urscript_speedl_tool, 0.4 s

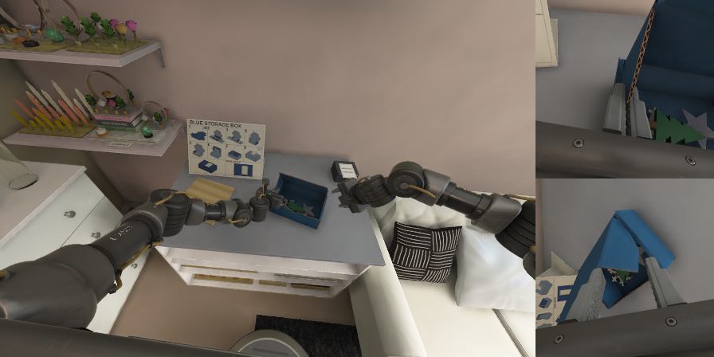R 303 570 460, -11 84 53, 46 52 -72, 48. L 72 673 581, 39 42 82, 90 1 -44, 2. Base. Head 6 45. Camera 785, 3 72 70, 100 -5 0

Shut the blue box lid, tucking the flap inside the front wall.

speedl(in_tool([0.023, -0.069, -0.044, -0.13, -0.07, 1.43]), a=5) # right
rq_move(143) # right
speedl(in_tool([0.000, 0.000, 0.000, 0.00, 0.00, 0.00]), a=5) # left
rq_move(255) # left
set_base([0.000, 0.000, 0.000])
set_head([0.00, 0.00])
